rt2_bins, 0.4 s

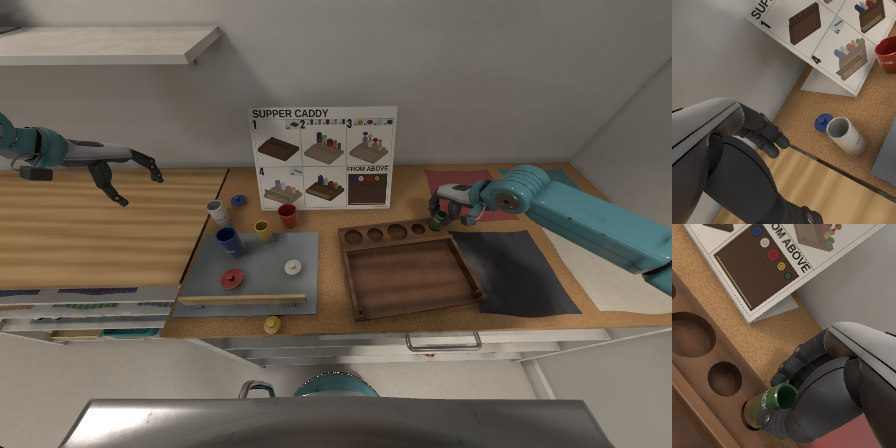R 542 -286 880, 3 -3 -100, 94 35 1, 24, tips 16 27 125, 21 65 125, 4 68 126. L 523 451 1002, 0 -1 -100, -91 42 0, 70, tips 15 -4 125, 21 -90 126, 4 -89 125. Base. Head 0 52. Camera 143 0 1356, 62 0 -79, 0 -100 0

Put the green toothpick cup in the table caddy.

0 128 128 123 128 128 128 230 128 128 128 128 128 128 128 128 128 128 128 128 128 128 128 68 128 128 128 128 128 128 128 128 128 128 128 128 128 128
